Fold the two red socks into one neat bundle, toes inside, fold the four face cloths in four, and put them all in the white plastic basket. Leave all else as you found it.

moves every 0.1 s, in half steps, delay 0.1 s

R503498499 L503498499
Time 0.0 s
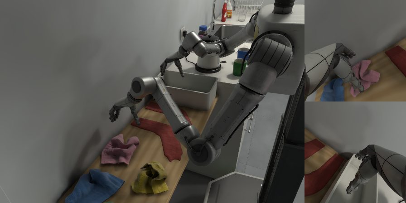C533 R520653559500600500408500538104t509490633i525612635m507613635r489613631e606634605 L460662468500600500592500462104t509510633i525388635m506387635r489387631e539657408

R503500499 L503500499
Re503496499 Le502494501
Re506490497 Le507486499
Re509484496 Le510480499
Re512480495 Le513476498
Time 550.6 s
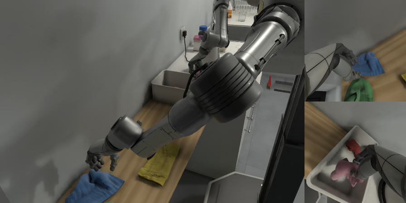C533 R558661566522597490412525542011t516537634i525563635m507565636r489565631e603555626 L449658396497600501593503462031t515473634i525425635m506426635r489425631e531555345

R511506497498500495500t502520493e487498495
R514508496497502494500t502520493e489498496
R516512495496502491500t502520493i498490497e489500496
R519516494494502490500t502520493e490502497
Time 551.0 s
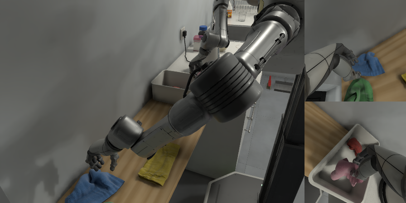C533 R560663565526596488414529542011t516537634i525563635m507565636r489565631e601555625 L449658396497600501593503462031t515473634i525425635m506426635r489425631e531555345

R519516494494502490500t502521493m499492497e493508496
R518518496496502491500t502521493e495512497
R514518496496502491500t502521492e496514498
R512520495496500491500t502522492i499490496m500492497e500518500
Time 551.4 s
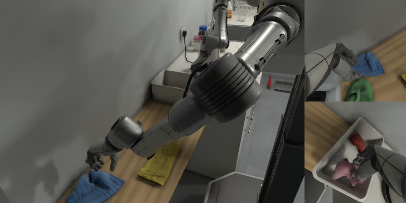C533 R564667564532593484416536541011t516536635i524562635m506564636r489564631e601557625 L449658396497600501593503462031t515473634i525425635m506426635r489425631e531555345

R511520497496500491500t502522492e500516500
R510522499496502491500t502522492e491514495
R507524499497502494500t502522492e487510495
R505526498497502494500t502522492e485512494
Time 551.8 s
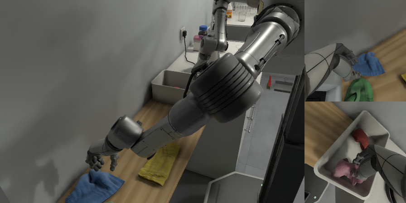C533 R565671563538590481419543540011t516536635i525562635m507564636r489564631e600560624 L449658396497600501593503462031t515473634i525425635m506426635r489425631e531555345

R504526500497502494500t502522492
R504524500497502494500t502522492
R504522502497502494500t502522492
R501518503497502494500t502522492
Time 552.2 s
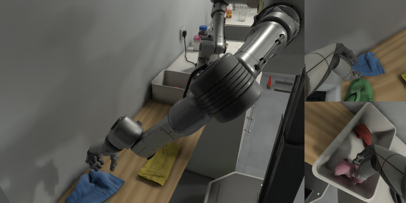C533 R566677563542588479422547540010t516536635i525561635m507564636r489564631e598563623 L449658396497600501593503462031t515473634i525425635m506426635r489425631e531555345

R494518506497502496500t502522492
R487516507497504496500t502522492
R484516509497504496500t502522492
R480514512497504496500t502522492
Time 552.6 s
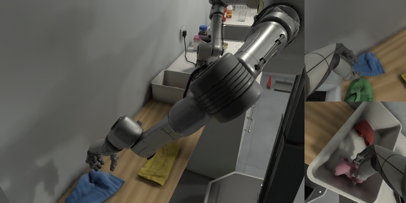C533 R564681564545586476424551541010t516536635i525561635m507564635r489564631e595564622 L449658396497600501593503462031t515473634i525425635m506426635r489425631e531555345

R481514514t502522492
R483512511499502497500t502522492
R484512509499504497500t502522492
R483512511t502522492e478500490
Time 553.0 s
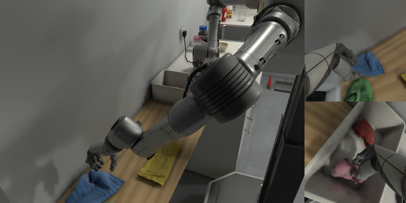C533 R560684566546585474426553541010t516536635i525561635m507564635r489564631e592565621 L449658396497600501593503462031t515473634i525425635m506426635r489425631e531555345

R484514512t502522492
R484512512499504497500t502522492
R484512509t502522492
R483512511t502522492
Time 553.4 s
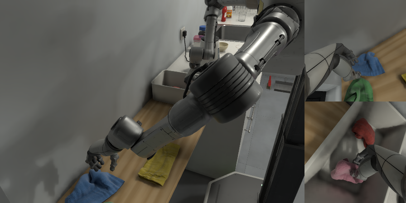C533 R556686568547584472428554543010t516536635i525561635m507564635r489564631e589565619 L449658396497600501593503462031t515473634i525425635m506426635r489425631e531555345

R484512509500502500500t502522492
R485512510t502522492
R485514510t502522492
R485516510500502500500t502522492
